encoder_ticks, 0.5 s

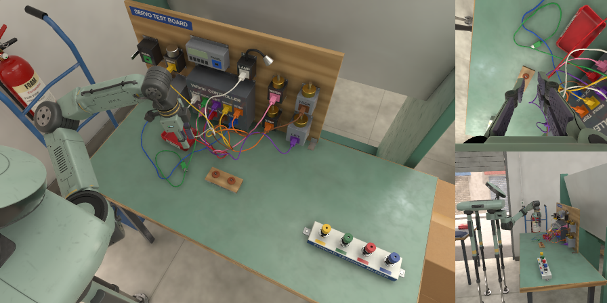R joints -59 104 59 119 -119 -101 -4, 590 -57 209, 6 -12 -99, 91 41 0, 24. Torso joints 597. Base. Camera 143 -494 1008, 48 30 -83, 45 -89 -6
1381,3237,2716,3407,697,904,2006,24,597,0,0,2048

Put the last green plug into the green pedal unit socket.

1332,3184,2800,3416,725,923,2485,24,598,0,0,2048
